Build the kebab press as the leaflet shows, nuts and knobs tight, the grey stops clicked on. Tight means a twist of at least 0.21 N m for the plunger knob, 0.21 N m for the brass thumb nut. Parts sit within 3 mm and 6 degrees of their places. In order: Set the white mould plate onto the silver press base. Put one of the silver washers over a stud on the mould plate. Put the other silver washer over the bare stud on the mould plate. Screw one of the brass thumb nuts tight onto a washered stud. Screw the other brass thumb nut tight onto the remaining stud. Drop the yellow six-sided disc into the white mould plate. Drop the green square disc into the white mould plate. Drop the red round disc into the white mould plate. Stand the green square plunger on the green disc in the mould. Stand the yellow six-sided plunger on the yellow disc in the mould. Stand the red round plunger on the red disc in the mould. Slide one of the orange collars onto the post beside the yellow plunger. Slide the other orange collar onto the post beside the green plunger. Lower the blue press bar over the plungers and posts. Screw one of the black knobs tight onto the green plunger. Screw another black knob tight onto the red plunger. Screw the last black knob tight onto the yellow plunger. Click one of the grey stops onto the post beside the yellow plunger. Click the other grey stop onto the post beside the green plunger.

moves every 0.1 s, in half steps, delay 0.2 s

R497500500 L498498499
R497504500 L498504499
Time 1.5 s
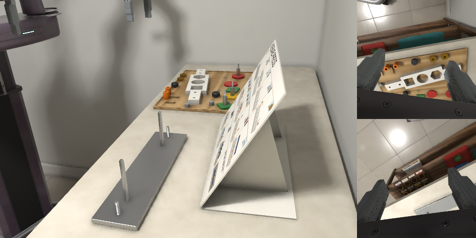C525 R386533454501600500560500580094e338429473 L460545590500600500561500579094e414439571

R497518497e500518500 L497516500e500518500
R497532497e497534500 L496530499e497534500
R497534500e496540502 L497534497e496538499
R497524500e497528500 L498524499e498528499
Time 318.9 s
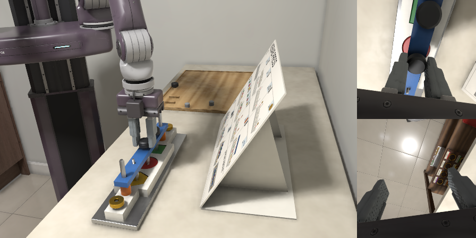C525 R378540435500600500598500522094e352441484 L475594418499600499594501466029e461479456

L499504504500614500500
L499504504500614500500
L499504504501614498500
L499504504501614498500
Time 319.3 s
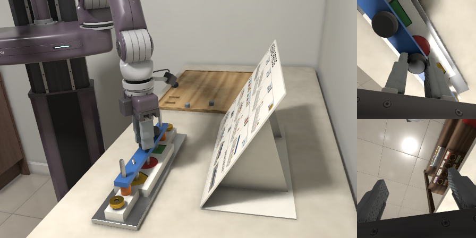C525 R378540435500600500598500522094e352441484 L475594419499600500539500408029e461479456

L499504504500614500500
L500504503500614500500
L500504503500608500500
L500504503500568500500
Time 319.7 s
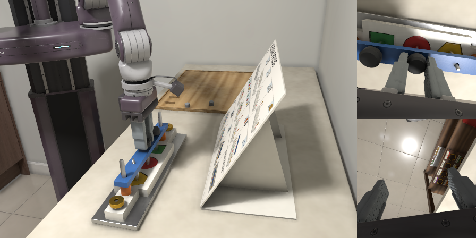C525 R378540435500600500598500522094e352441484 L475594419500600500460500409029e461479455

L500504503500526500500
hold
hold
L500504503500500500510
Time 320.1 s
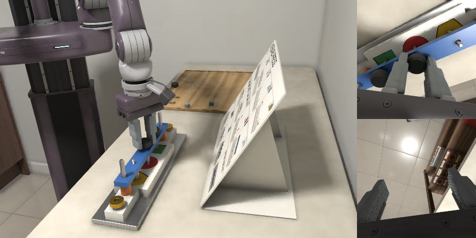C525 R378540435500600499598500522094e352441484 L475594419500600501420500440029e461480455

L500504503500500500508
hold
L499498502
L497496503500492500500
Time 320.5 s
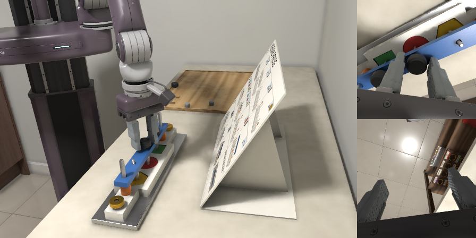C525 R378540435500600500598500522094e352441484 L476595419500600501420500440037e461480455

L497496503500454500500
L499498502501412498500
L499498502501392498500
L499498502500388500500
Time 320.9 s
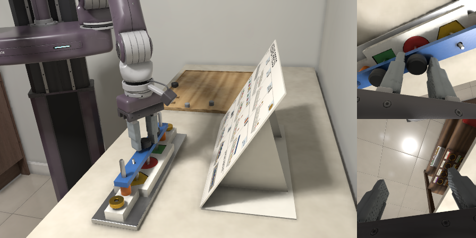C525 R378540435500600499598500522094e352441484 L475595419500600501428500430037e461480455

L499498502498388499500
L499498502501386498500
L499498502501386498500
L499498502500386500500
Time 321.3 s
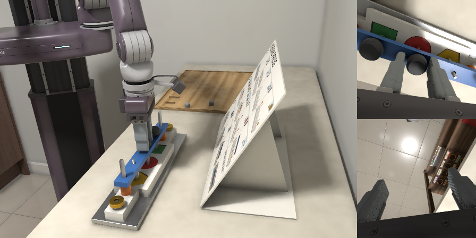C525 R378540435500600500598500522094e352441484 L475595419499600500500500400037e461480455

L499498502500388500500
L499498502500388500500
L499498502501388498500
L499498502501388498500
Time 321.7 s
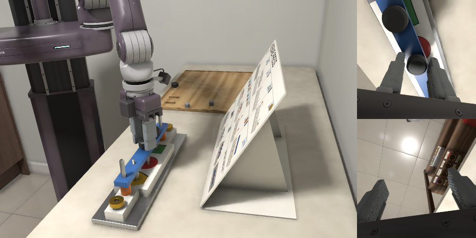C525 R378540435500600500598500522094e352441484 L475595419499600500574501432037e461480456

L499498502500386500500
L499498502498386499500
L500496503500386500500
L499496502500388500500
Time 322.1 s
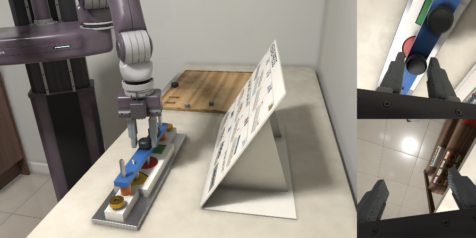C525 R378540435500600500598500522094e352441484 L475595419499600500600501508037e461479456

L499498502500388500500
L499498502501388498500
L500498503500386500500
L499498502498386499500
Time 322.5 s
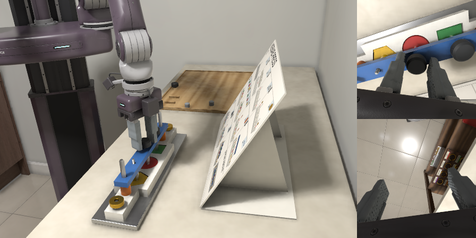C525 R378540435500600500598500522094e352441484 L475594419500600499562501578037e461479456

L499498502500386500500
L499498502500388500500
L500498503500388500500
L499498502501388498500
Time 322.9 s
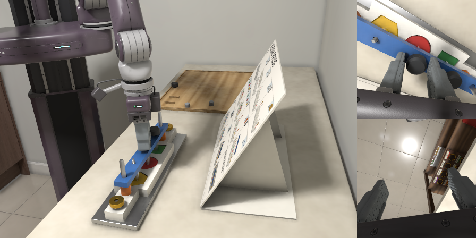C525 R378540435500600500598500522094e352441484 L475594419500600500485500599037e461479456

L499496502501386498500
L499496502498386499500
L499498502498386499500
L499498502500394500463
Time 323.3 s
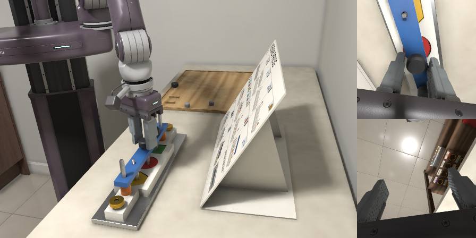C525 R378540435500600500598500522094e352441484 L475594419500600501417500556037e461479455

L499498502500434500500
L500498503500474500500
hold
L499498502501508498500
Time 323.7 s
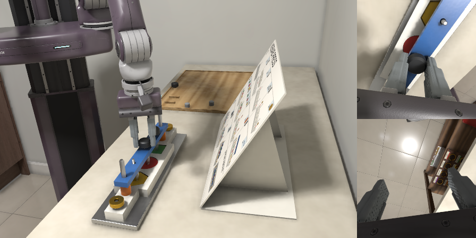C525 R378540435500600500598500522094e352441484 L475594419500600500400500490029e461479456

L499500502500548497500
L499504502500588500500
L499504502499608502500
L499504502499612502500
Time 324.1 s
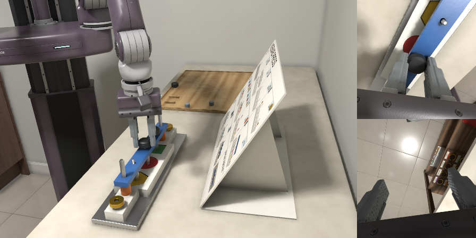C525 R378540435500600500598500522094e352441484 L475594419501600501400501501029e461479455

L499504502500614500500
L499504502500616500500
L499504502500616500500
L500504503499614502500
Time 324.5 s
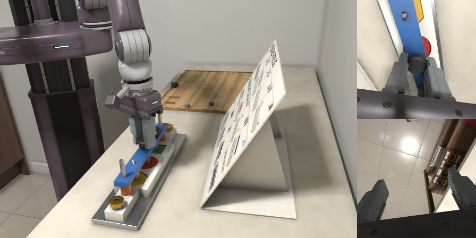C525 R378540435500600500598500522094e352441484 L475594419501600500431501572029e461479455

L500504503500614503500
L499504502502614501500
L497504503500614500500
L497504503499614502500
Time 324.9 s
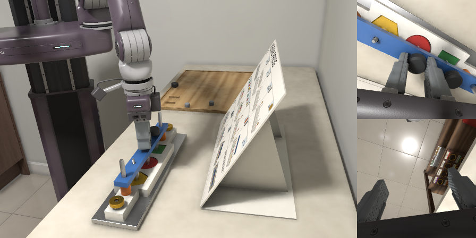C525 R378540435500600499598500522094e352441484 L476594419500600499507501600029e461479456

L499504504499614502500
L499504504502614501500
L497504503502614501500
L497504503500614500500
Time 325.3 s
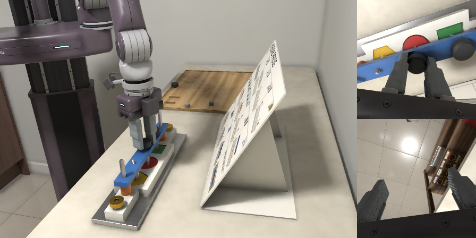C525 R378540435500600499598500522094e352441484 L476594419500600499578501563029e461479456

L499504504500614500500
L499504504500616500500
L499504504502614501500
L499504504502614501500
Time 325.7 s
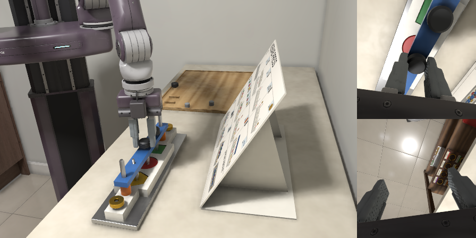C525 R378540435500600500598500522094e352441484 L475594419500600499599500486029e461479456

L499504504500614500500
L499504504500614500500
L499504504500614500500
L499504504500614500500
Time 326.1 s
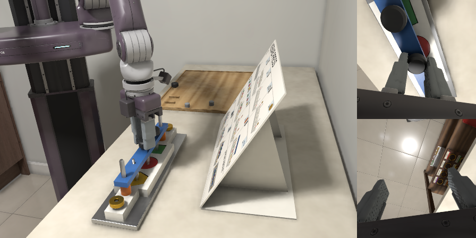C525 R378540435500600500598500522094e352441484 L475594419499600500557500418029e461480456

L499504504501614498500
L500504503501614498500
L500504503500616500500
L500504503500608500500
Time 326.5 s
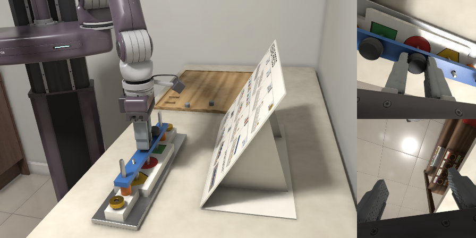C525 R378540435500600500598500522094e352441484 L475594419500600500479500402029e461480456

L500504503500568500500
L500504503500526500500
hold
hold
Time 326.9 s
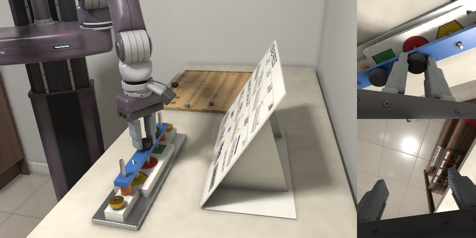C525 R378540435500600499598500522094e352441484 L475594419500600500421500438029e461480455

L500504503501500498510
L500504503501500498509
hold
hold
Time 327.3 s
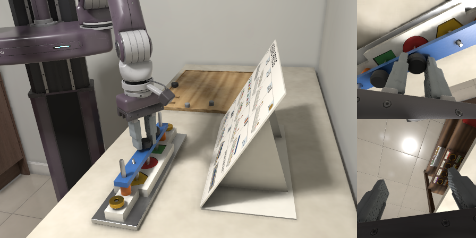C525 R378540435500600500598500522094e352441484 L475595419500600501420500440038e461480455

L497496503500494500500
L497496503500456500500
L499498502498412499500
L499498502498390499500
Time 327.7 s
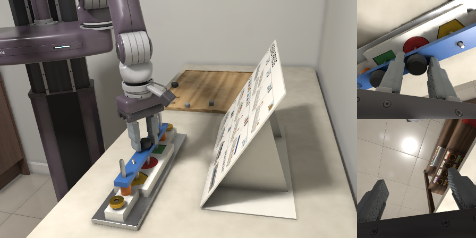C525 R378540435500600499598500522094e352441484 L475595419500600501423501436038e461480455

L499498502500388500500
L500498500500388500500
L500498500501386498500
L499498502501386498500
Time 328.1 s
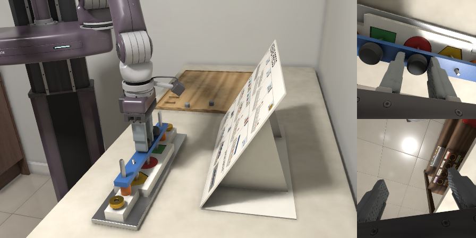C525 R378540435500600500598500522094e352441484 L475595419499600500490500401038e461480456

L499498502500386500500
L499498502500388500500
L499496502500388500500
L499496502500388500500
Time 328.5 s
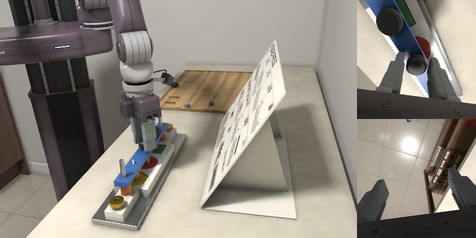C525 R378540435500600500598500522094e352441484 L475595419499600500566501425038e461480456

L499498502500386500500
L499498502501386498500
L499498502501388498500
L499498502500388500500
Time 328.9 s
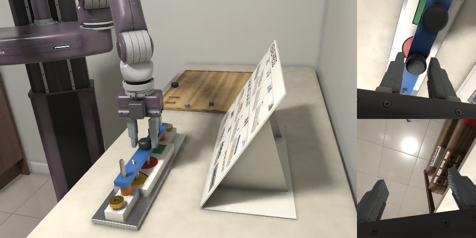C525 R378540435500600500598500522094e352441484 L475595419499600499600501498038e461480456

L499498502498386499500
L499498502498386499500
L499496502500388500500
L499496502500388500500
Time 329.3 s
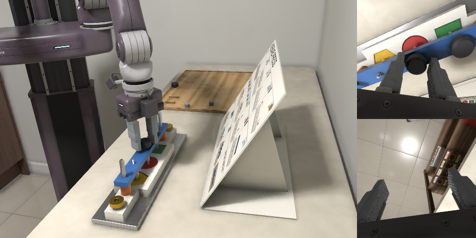C525 R378540435500600500598500522094e352441484 L475595419500600499570500572038e461480456

L500498503500386500500
L500498503500386500500
L499498502500388500500
L499498502500388500500
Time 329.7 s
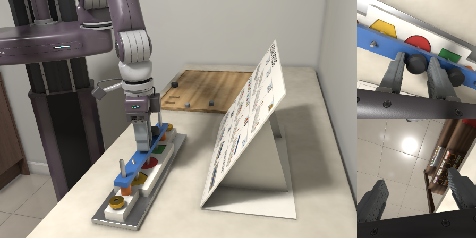C525 R378540435500600500598500522094e352441484 L476595419500600500495500600038e461479456

L499498502501386498500
L499498502501386498500
L499498502498388499500
L499498502498388499500
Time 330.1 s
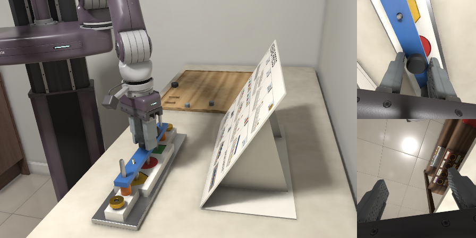C525 R378540435500600500598500522094e352441484 L475594419500600501423500564038e461480456

L499496502500394500463
L499496502500432500500
hold
hold
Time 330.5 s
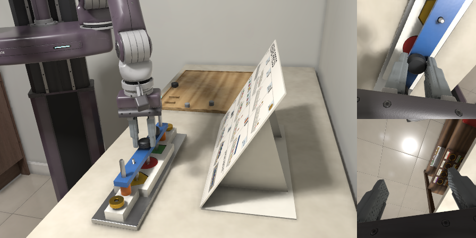C525 R378540435500600500598500522094e352441484 L475594419500600501400500493029e461480456

L499498502501508498500
L499500502500546500500
L499504502500586500500
L500504503500608500500
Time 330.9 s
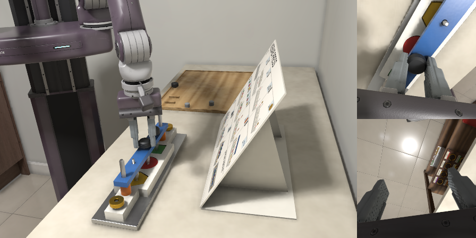C525 R378540435500600500598500522094e352441484 L475594419500600501400500494029e461480456

L500504503500614500500
L500504503500614500500
L499504502500614500500
L499504502499614502500
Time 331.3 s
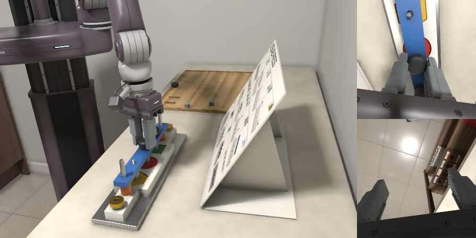C525 R378540435500600500598500522094e352441484 L475594419501600500424500565029e461480455

L499504502499614502500
L500504503500614500500
L499504502500614500500
L499504502500614500500
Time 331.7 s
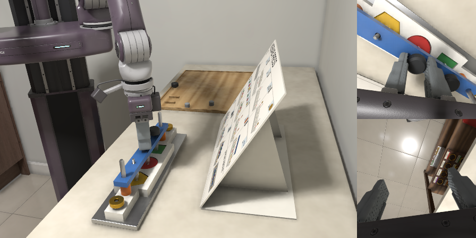C525 R378540435500600499598500522094e352441484 L475595419501600499496501600029e461480456

L499504502502614501500
L499504504502614501500
L499504504499614502500
L499504504499614502500
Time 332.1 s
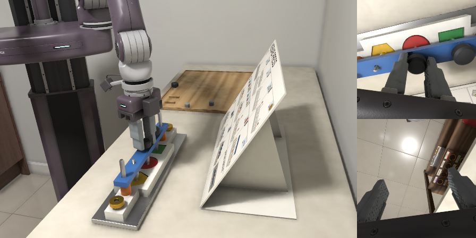C525 R378540435500600499598500522094e352441484 L475595419500600500571500571029e461480455

L497504503502614501500
L497504503502612501500
L499504504500614500500
L499504504500614500500
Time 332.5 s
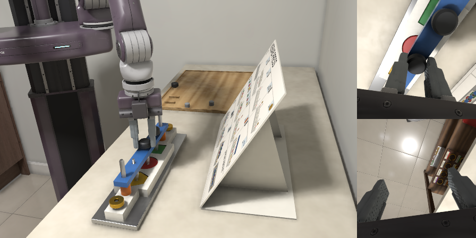C525 R378540435500600499598500522094e352441484 L475595419500600499600500496029e461480456

L499504504500614500500
L499504504502614501500
L499504504502614501500
L499504504500614500500
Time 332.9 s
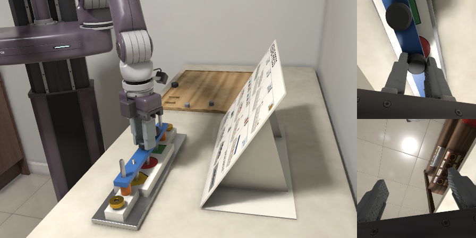C525 R378540435500600500598500522094e352441484 L475595419499600499565500424029e461480456

L499504504500614500500
L499504504500614500500
L499504504500614500500
L499504504500614500500
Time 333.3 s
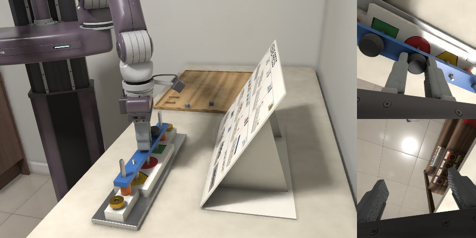C525 R378540435500600499598500522094e352441484 L475595419499600500489500401029e461480456

L499504504500606500500
L499504504500568500500
hold
hold
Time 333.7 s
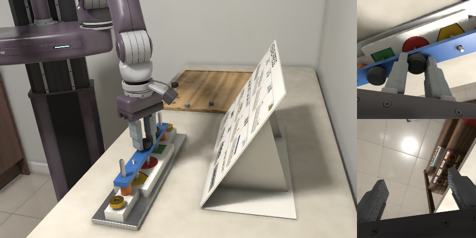C525 R378540435500600500598500522094e352441484 L475595419500600500423500436029e461480455

L500504503501500498500
hold
hold
L499504504500500500510
